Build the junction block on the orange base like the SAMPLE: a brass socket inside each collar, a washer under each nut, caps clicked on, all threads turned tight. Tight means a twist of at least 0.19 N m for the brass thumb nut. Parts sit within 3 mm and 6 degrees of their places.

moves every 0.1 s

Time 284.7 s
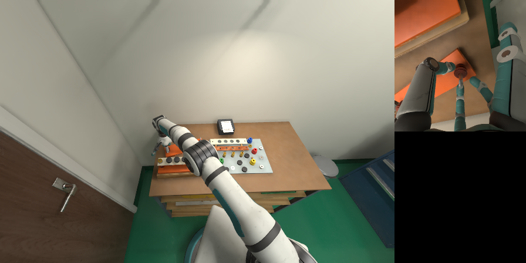C549 R447707393500600500472500596043t500470646i603467637m517524647r483524646l395466635e503607315

R522483500500501500500i509497493l493498495
R533493500l496499497
R543498500500502500500i503499498
R550498501500503500500
R554498501500503500500
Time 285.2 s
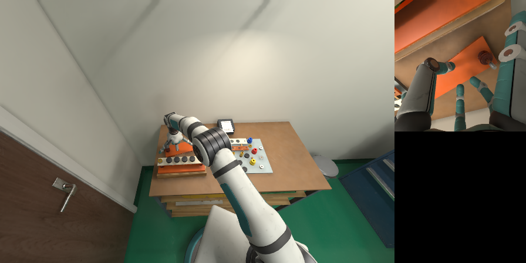C549 R463703394500600500475500597043t500470647i613463629m517524647r483524646l388464630e512591316

R555499501500503500500i501500499
R555499501500504500500
R555498501500505499500
R555498501500505499500i502499498
R555499501500505500500
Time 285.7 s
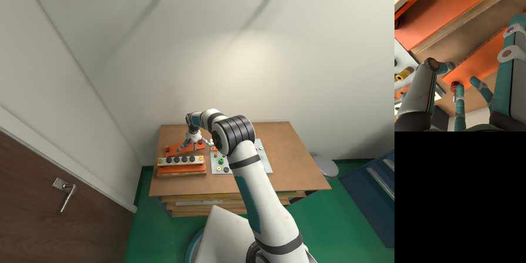C549 R493703395500600500482500598043t500470647i611464631m517524647r483524646l388464630e526580318

R555499501500506500500
R555498501500506499500
R555499501500505499500
R554499502500504500500
R555499501500504500500
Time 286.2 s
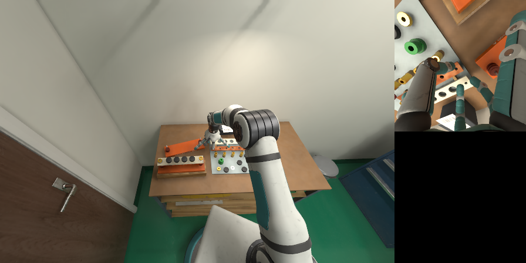C549 R526703397500600500493500600043t500470647i613463629m517524647r483524646l388464630e540575319

R555499501500503500500
R552502501500502499500
R547507501500502499500
R537514500500502500500
R527519500
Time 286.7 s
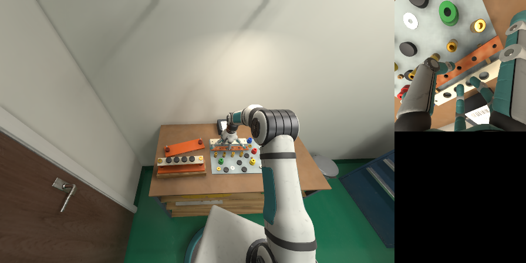C549 R552707398499600500497500600043t500470647i613463629m517524647r483524646l388464630e553577321

R515516499
R507510499
R502504499
hold
R500499499
hold
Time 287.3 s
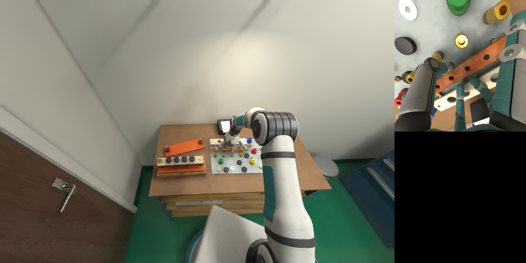C549 R556713398500600500498500600043t500470647i613463629m517524647r483524646l388464630e555581323

R500499499500501500500
hold
R500502499
R500507499
R500509499
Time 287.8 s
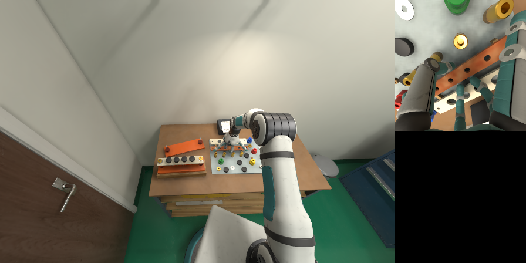C549 R556715398500600500498500600043t500470647i613463629m517524647r483524646l388464630e555582323

R500508499
R500505499
hold
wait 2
Rt500504500m498497500r502497500
Rt500506500m497496500r503496500
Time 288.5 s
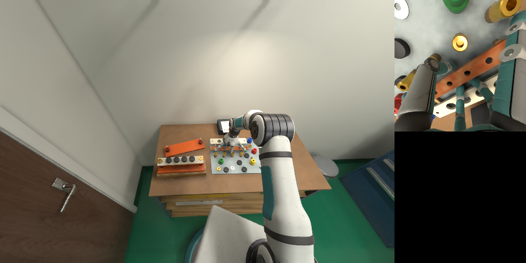C549 R556717398500600500498500600042t500471647i613463629m517523647r483524647l388464630e555584324

Rm497496500
Rt500502499m499499499r501499499
R501499498t500508495i498501502m496494496r504494496l501500501
Rt500515491i495502505m492489493r508489493l504501504
Rt500518490i493502506m491486492r509486492l507502506
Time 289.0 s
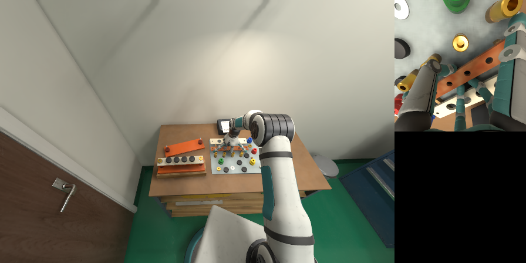C549 R556717398500600500498500600033t500476645i610464632m514521645r486521645l390464632e555584324

Rt500516491i493502506r508487493l507502506
Ri494502505l506502505
R500496499t500516492i494502505r506487494l506502504
R500494499i495502504
R501492499
